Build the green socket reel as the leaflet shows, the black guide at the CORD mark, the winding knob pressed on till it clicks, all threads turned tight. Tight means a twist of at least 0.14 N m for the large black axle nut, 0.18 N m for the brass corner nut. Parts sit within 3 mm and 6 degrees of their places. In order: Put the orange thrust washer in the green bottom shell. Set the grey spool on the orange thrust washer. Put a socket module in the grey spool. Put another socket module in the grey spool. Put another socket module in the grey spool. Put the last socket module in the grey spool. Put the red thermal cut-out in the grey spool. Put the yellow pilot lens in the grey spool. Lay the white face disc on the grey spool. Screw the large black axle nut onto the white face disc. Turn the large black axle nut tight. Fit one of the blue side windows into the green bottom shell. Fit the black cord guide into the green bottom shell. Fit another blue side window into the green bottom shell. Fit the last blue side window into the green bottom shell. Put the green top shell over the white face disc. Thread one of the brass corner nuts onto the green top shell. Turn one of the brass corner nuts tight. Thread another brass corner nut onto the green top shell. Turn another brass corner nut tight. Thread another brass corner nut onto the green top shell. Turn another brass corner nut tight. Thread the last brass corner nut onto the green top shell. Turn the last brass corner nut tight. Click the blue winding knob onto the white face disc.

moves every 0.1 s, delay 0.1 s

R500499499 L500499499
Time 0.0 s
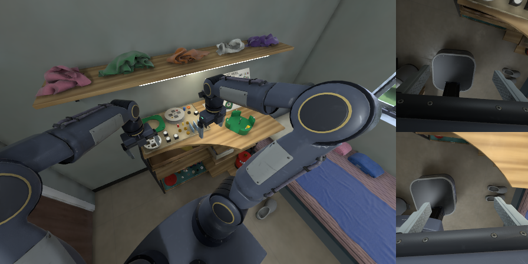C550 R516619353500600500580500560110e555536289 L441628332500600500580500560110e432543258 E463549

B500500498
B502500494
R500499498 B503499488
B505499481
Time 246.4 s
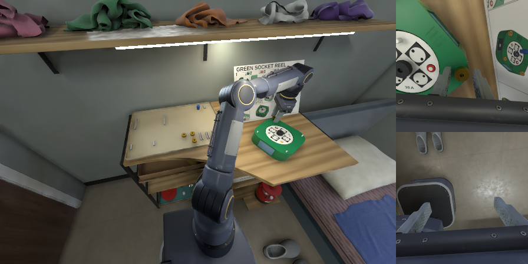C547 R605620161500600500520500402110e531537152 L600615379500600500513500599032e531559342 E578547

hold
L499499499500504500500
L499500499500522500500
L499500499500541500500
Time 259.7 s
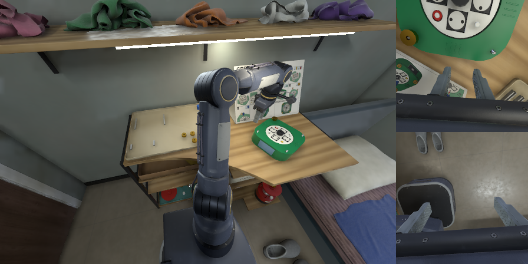C547 R605619161500600500520500402110e531537152 L571611372500600501435501424038e509540321 E578547

L449499487499464500500
L450499487499464500500
L451500488500465501500
L452500489500465501500
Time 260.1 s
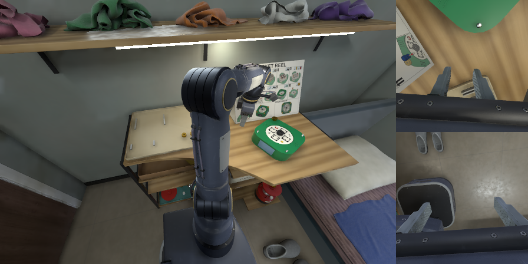C547 R605619161500600500520500402110e531537153 L550611367501600500482500402038e506534303 E578547

L450500488500465500500e506492463
L450500488499465500500e510494466
L451500488499465500500
L451500488499464500500
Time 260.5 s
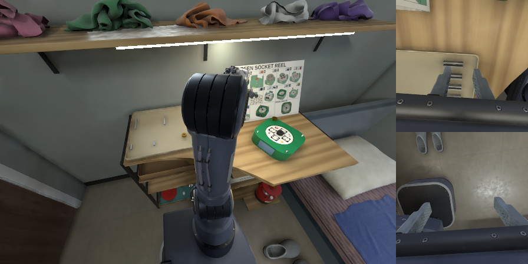C547 R605620161500600500520500402110e531537153 L530612362501600500532500405038e509531289 E578547

L450500488500464501500
L450500488500465501500
L450501488500464500500
L455504489499468500500e513500498
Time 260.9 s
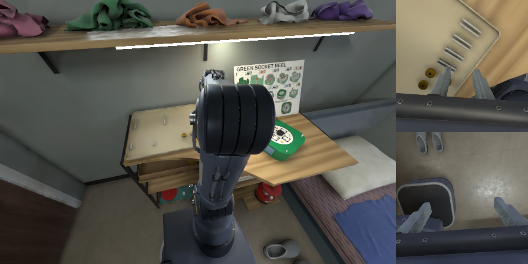C547 R605619161500600500520500402110e531537153 L509612357501600501575500434038e513531282 E578547

L464512491499474501500e511500505
L476520495500482501500
L488525497
L496522499500498500500
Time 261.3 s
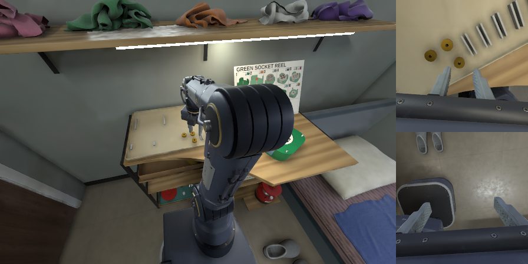C547 R605620161500600500520500402110e531537153 L496618354500600500593500463038e516531284 E578547

L500512500
L500503500
hold
hold
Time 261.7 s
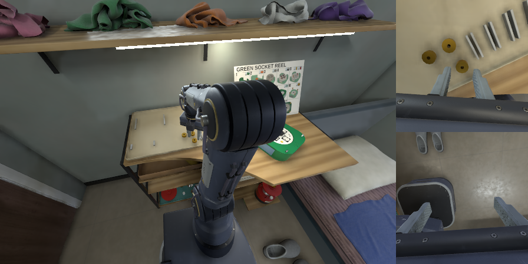C547 R605620161500600500520500402110e531537153 L496622354500600500593500463038e515531286 E578547

hold
hold
L500500501
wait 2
L500500500
hold
L500501500
L500507500
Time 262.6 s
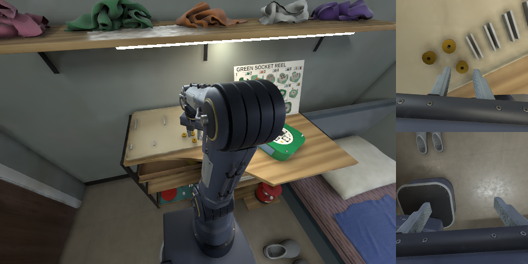C547 R605620161500600500520500402110e531537153 L496623354500600500593500463038e515531286 E578547

L500514500
L500518500
L500517500
L500511500
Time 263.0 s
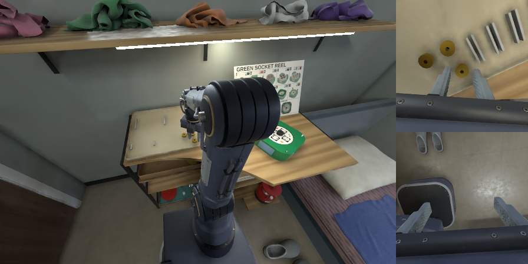C547 R605620161500600500520500402110e531537153 L496628354500600500593500463038e514531289 E578547

hold
hold
L499500500500500500462
hold
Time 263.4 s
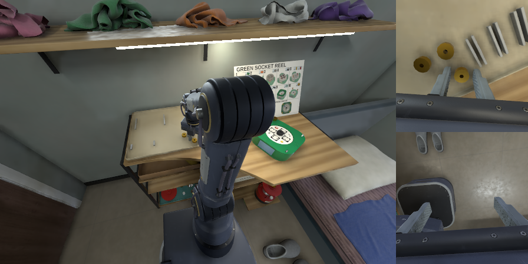C547 R605620161500600500520500402110e531537153 L496630354500600500593500463038e514531290 E578547

hold
hold
hold
hold
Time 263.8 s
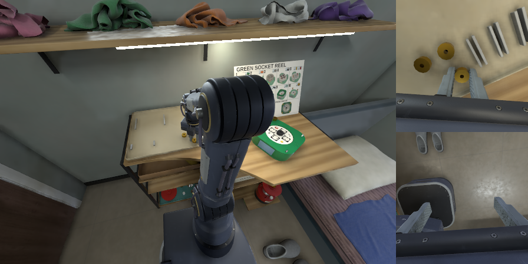C547 R605620161500600500520500402110e531537153 L496631354500600500593500463024e513531290 E578547

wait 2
L500492500
L502483499
L510474498500498500500
L521471497500496500500e508500481
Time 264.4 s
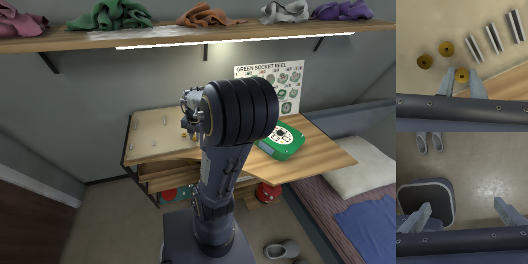C547 R605620161500600500520500402110e531537153 L498625354500600500593500464024e515531286 E578547

L535475496500493500500e509500481
L546485494499491500500e507501484
L552490494499490500500e504501487
L553490494500490499500e504501489
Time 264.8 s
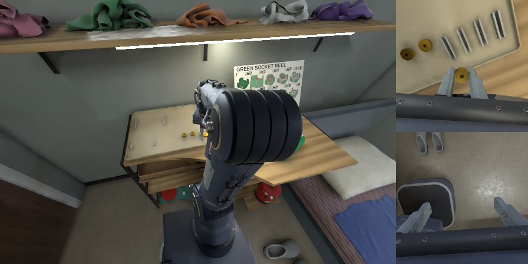C547 R605619161500600500520500402110e531537153 L515617352499600500597501475024e518531279 E578547

L552489493500490499500
L551490492500490499500
L553490491500489499500
L552490490500489499500e507501497
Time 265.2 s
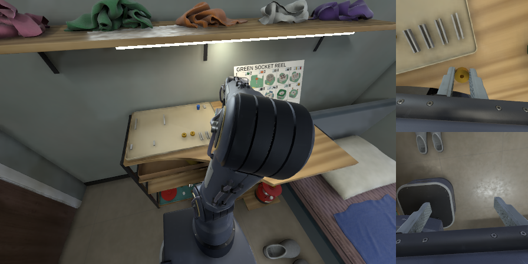C547 R605620161500600500520500402110e531537153 L537613349499600500599501490024e519531276 E578547

L551490488500490499500e510501498
L550490487500490499500e510501499
L550490485500490499500e511501500
L550490484500490499500e514502500
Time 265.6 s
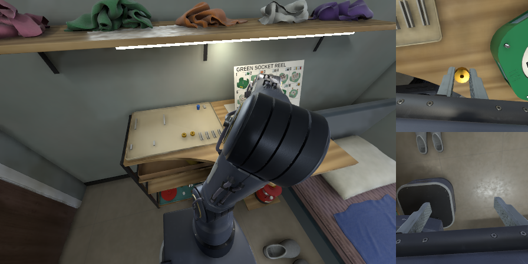C547 R605620161500600500520500402110e531537153 L558609343500600500600500505024e523532276 E578547

L550490483500489499500e518503499
L549490482500489499500e522505497
L548490482500490499500e526506494
L548490482500490499500
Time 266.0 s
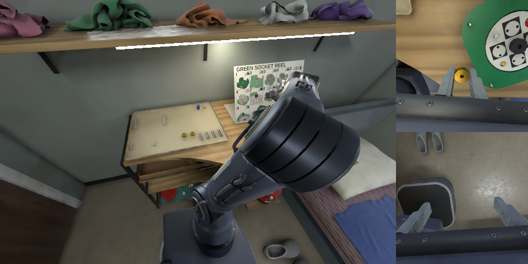C547 R605620161500600500520500402110e531537153 L579605336500600500598500520024e532534274 E578547

L543491484500491499500
L536493486500493499500
L520501492500496499500
L506508498
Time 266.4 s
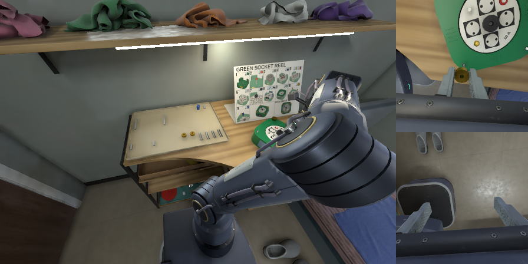C547 R605620161500600500520500402110e531537153 L593603330500600500595500530024e542537271 E578547

L499508501
L499503501500500500500
hold
L499499500
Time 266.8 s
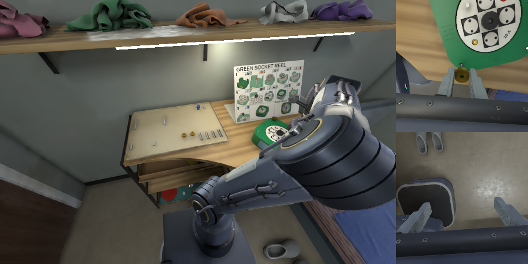C547 R605620161500600500520500402110e531537153 L594605330500600500595500530024e543537271 E578547

hold
hold
hold
L498499500
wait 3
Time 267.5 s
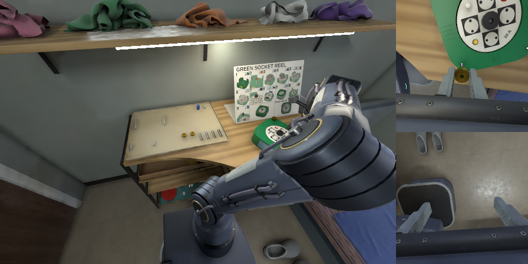C547 R605620161500600500520500402110e531537153 L593605330500600500595500530024e542537271 E578547

L500509499
L500517497499500500500
L500519497
L499516499
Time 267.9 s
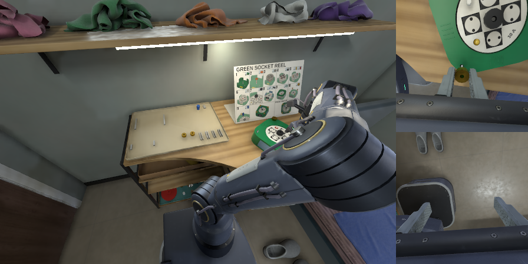C547 R605620161500600500520500402110e531537153 L594610329500600499595500530024e544538271 E578547

L499511500
L499509500
L499507500
L499507500
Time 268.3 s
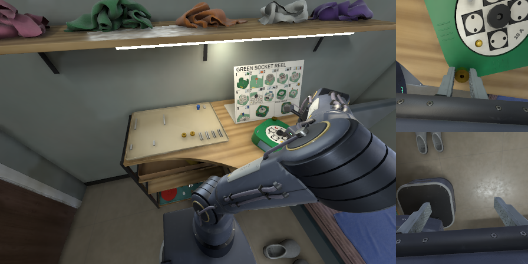C547 R605620161500600500520500402110e531537153 L594615329500600499595500530024e545538271 E578547

L499504500
hold
hold
L499503500500522500500
L499503500500544500500
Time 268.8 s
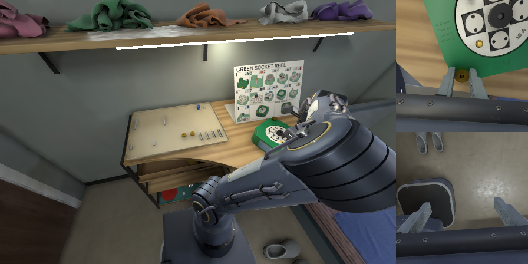C547 R605620161500600500520500402110e531537153 L594615329500600500596500528024e544538272 E578547

L499503500500555500500
L499503500500556500500
L499503500499556500500
L499503500499556500500
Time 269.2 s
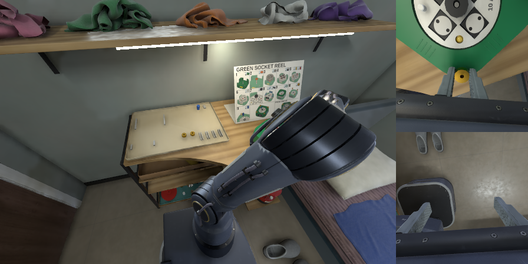C547 R605620161500600500520500402110e531537153 L594615329500600500589500454024e536534283 E578547

L498502500500556500500e487498519
L498502501500556499500e494499508
L498502501500556500500e499500503
L498502501500555500500e501500500
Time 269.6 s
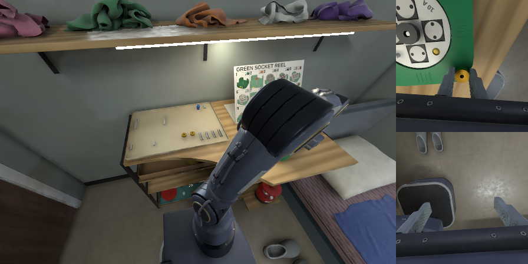C547 R605620161500600500520500402110e531537153 L594615329501600500528499404024e532533288 E578547

L498502501500555500500e500500502
L498502501500555500500e500500501
L498502501500556500500e501500500
L498502502501556500500e501500500
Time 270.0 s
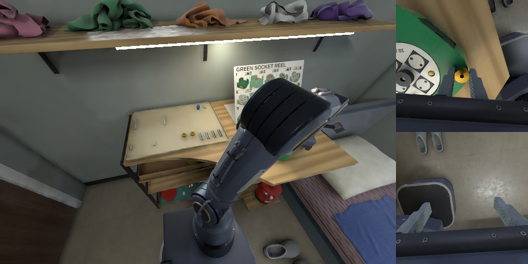C547 R605620161500600500520500402110e531537153 L594615329500600499453499412024e532533288 E578547

L498502502501557500500e500500500
L498502502501556500500e501501499
L499502502500555500500e502501498
L499502501500556499500e501500500
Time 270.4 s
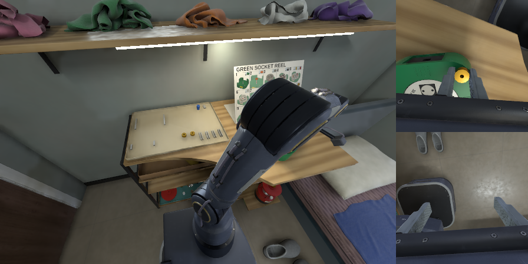C547 R605620161500600500520500402110e531537153 L594615329500600500404500472023e532533288 E578547

L499502501500556499500e497499506
L499502501500551500500
L499502501500534500500
L499502501500514499500
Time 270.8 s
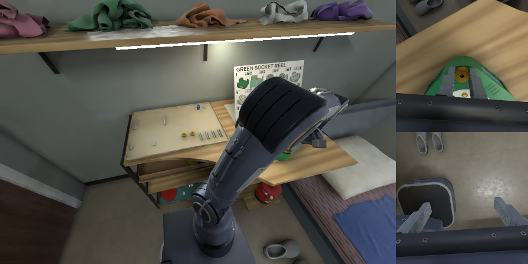C547 R605620161500600500520500402110e531537153 L594616329500600500410500544023e530533291 E578547

hold
hold
L499502501500500500515
hold
hold
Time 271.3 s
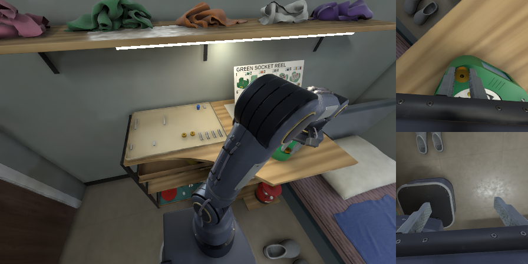C547 R605620161500600500520500402110e531537153 L594616329500600500413500549023e530533291 E578547

hold
hold
hold
L499499500500496500500
